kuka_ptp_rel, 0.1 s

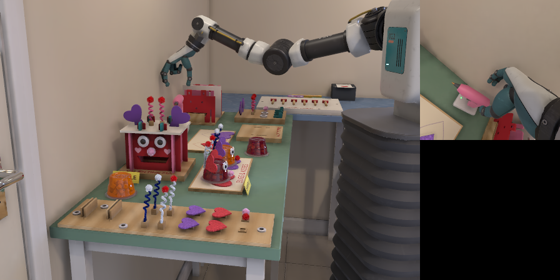R joints 62 43 49 33 -79 -18, 565 -627 195, -1 0 -100, 98 -19 -1, 62, tips 15 9 124, 23 85 126, 6 86 126, -10 40 66, -21 39 59. Torso joints 360. Base. Camera 699 1040 434, -15 -95 -27, -99 15 0

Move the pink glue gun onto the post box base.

PTP_REL {A1 -0.06, A2 -0.02, A3 0.09, A4 0.00, A5 -0.02, A6 0.06}
GRIP(62.0)
